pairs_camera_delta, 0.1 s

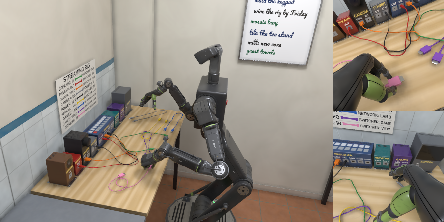R -135 -33 2084, -25 97 -2, -87 -22 44, 96, tips 15 -12 123, 21 106 124, 4 106 125, -13 107 122, -28 104 102. L -99 320 1679, 4 72 70, 98 12 -18, 8, tips 17 -30 125, 16 -60 125, 7 -45 63, -10 -43 55, -22 -42 51. Base. Camera 1826, 4 -91 -42

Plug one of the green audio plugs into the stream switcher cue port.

R: thumb thumb_x=+0 thumb_y=+0 thumb_z=+0 ring ring_x=+0 ring_y=+0 ring_z=+0 little little_x=+0 little_y=+0 little_z=+0 | L: position x=+0 y=+2 z=+1 grip=-8 thumb thumb_x=+1 thumb_y=-13 thumb_z=-3 index index_x=+2 index_y=+14 index_z=-5 middle middle_x=+0 middle_y=+0 middle_z=+0 ring ring_x=+0 ring_y=+0 ring_z=+0 little little_x=+0 little_y=+0 little_z=+0 | base forward=+0 left=+0 turn_left=+0.0
